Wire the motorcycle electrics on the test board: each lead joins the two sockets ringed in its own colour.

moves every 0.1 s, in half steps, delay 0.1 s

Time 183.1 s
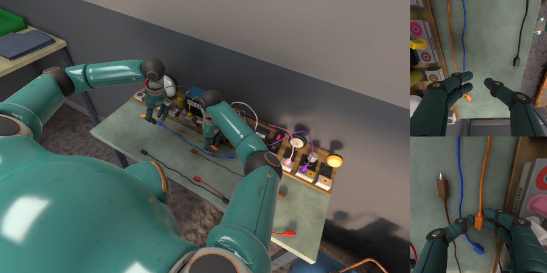C550 R515677385510599495543500590015t500484645i512517645m488516645e542615320 L459656401491599506441500419019t500519646i512482647m488482647e391608390

hold
Ri500501502
Rt500499501i500500502m500500501
Rt500501500i500501501
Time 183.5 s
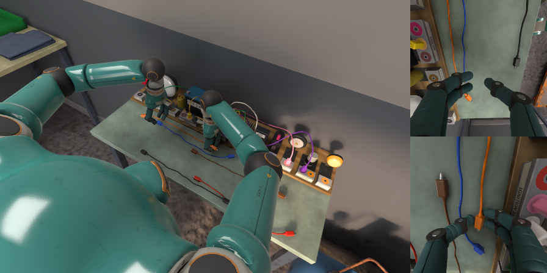C550 R515677385510599495543500590016t500484645i512516646m488516646e542615320 L459656401491599506441500419019t500519646i512482647m488482647e391608390

Rt500506498i500498499m500497499
Rt500511496i500494498m500493498
hold
hold
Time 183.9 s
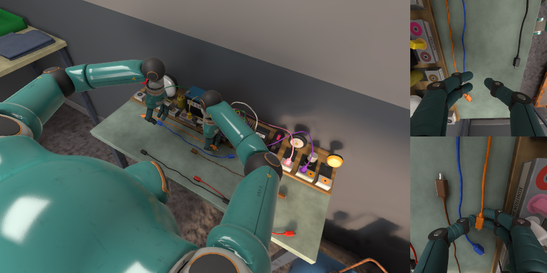C550 R515677385510599495543500590010t500489644i512516645m488515646e542615320 L459656401491599506441500419019t500519646i512482647m488482647e391608390

Rm500494498
R500504497499500501500t500506498i500494499
hold
hold
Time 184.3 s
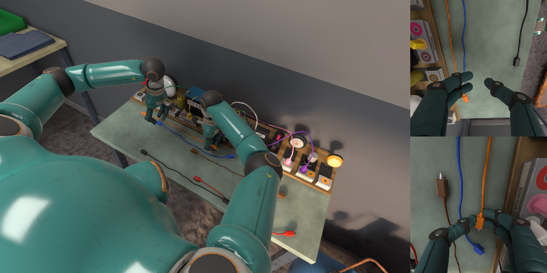C550 R515677385509599495543501590009t500489643i512515645m488515646e542615320 L459656401491599506441500419019t500519646i512482647m488482647e391608390

hold
R500494500
R500482497
R503458491501502499500t500505498i500495499
